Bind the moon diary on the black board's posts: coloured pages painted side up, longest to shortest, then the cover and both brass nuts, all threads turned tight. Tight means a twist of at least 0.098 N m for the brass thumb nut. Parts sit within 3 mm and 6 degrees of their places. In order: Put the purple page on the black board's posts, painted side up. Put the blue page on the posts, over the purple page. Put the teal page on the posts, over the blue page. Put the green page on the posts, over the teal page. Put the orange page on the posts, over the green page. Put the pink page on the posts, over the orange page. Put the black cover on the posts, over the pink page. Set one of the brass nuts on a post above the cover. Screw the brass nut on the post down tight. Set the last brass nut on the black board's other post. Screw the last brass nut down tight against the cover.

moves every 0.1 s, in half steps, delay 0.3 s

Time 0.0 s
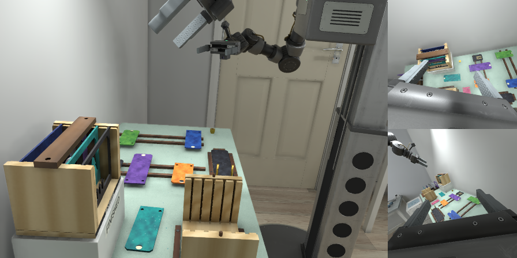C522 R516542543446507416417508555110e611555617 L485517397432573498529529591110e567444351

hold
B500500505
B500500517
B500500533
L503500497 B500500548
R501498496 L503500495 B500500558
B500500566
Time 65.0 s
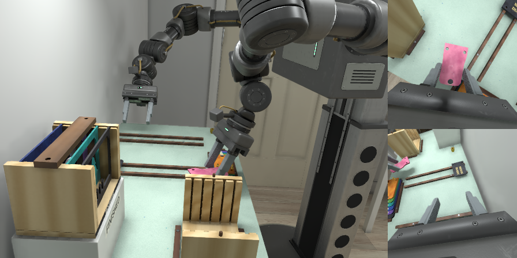C522 R457592481499564423400500501063e490517581 L515598426462591482456499590052e523498395

L521472569500422500500e500444636
L526512572500422498500e497490622
L529542575500424498500e492534603
L528554571500430500500
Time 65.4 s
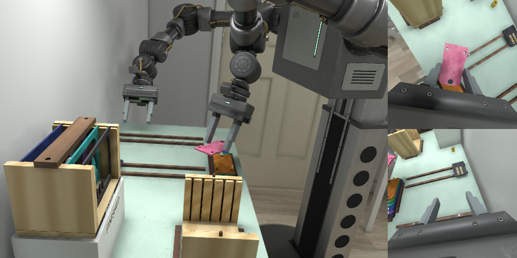C522 R457592481499564423400499501063e490517581 L518588440475590465417499556052e520480427

L521548554500446500500
L515534536502462500500
L509518518502480500500
L504508509
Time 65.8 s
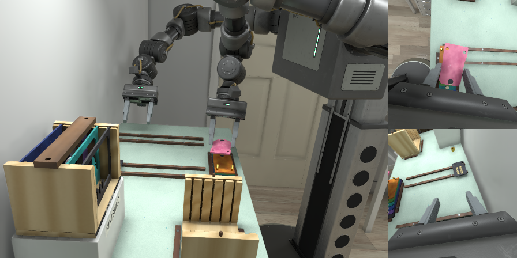C522 R457592481499564423400500501063e490517581 L524597454496590457400500510052e518490444

L501502504500498500500
L500500500
hold
hold
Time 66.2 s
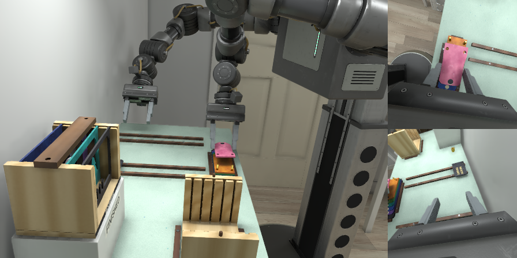C522 R457592480499564423400499501063e490517581 L525600457500590457400500500052e517493445

L500500500
hold
hold
L500500498
L501502485500502500500
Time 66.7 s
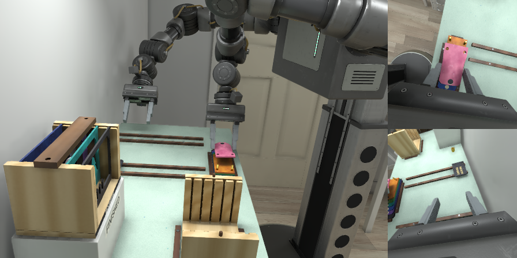C522 R457592481499564423400500501063e490517581 L525600457500590457400500500052e517493445

L500506475
L500508467498502500500
L500506465498504500500
L500504475
L501502487
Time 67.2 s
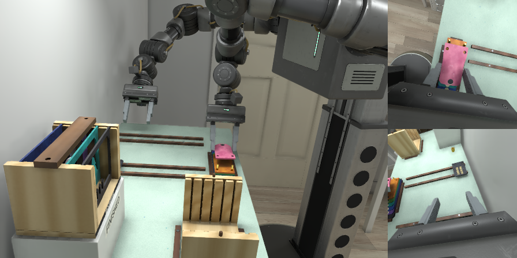C522 R457592481499564423400499501063e490517581 L525601453500590457400500501052e517494442

L501506496
L500508500
L500510500
L502510500
